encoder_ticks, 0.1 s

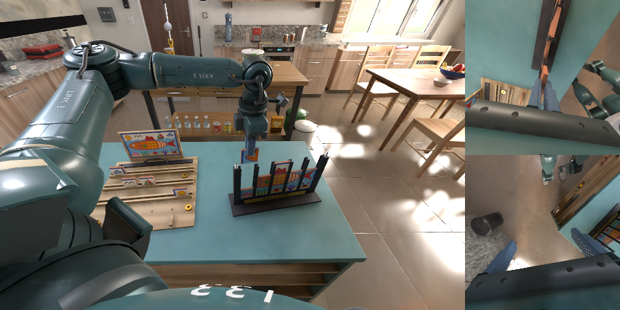R joints 135 60 -99 120 -55 104 -117, 320 -240 418, 0 0 -100, 0 100 0, 110. L joints 107 50 -104 101 -80 87 4, 468 240 255, 0 1 -100, -71 -70 -1, 7. Torso joints 496. Base. Head 34 40. Camera 99 48 583, 63 43 -64, 56 -83 0
3585,2732,918,3415,1420,3236,713,110,3262,2616,860,3196,1136,3033,2095,7,496,0,0,2048,2439,2504

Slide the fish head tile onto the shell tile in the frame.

3585,2732,918,3415,1420,3236,713,110,3258,2619,859,3201,1131,3029,2098,0,496,0,0,2048,2438,2504
